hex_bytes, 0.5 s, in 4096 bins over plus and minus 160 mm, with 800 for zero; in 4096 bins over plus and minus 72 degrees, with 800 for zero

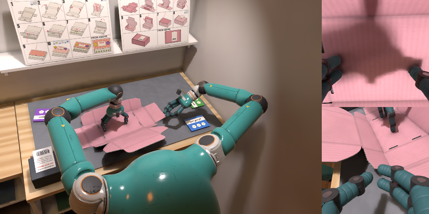R 154 922 910, -74 57 -37, -29 23 93, 6, tips 0 -12 145, 12 11 146, -12 10 146. L -118 996 866, -1 100 0, 89 1 45, 100, tips 0 59 146, 12 -58 147, -12 -58 147. Base. Camera 1024, 9 69 72, 99 -13 0

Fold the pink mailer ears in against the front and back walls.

7F278684E7F980470CF708008058098007F68018008058068017FF80480080080032F8008057F4800800800800800800800800800
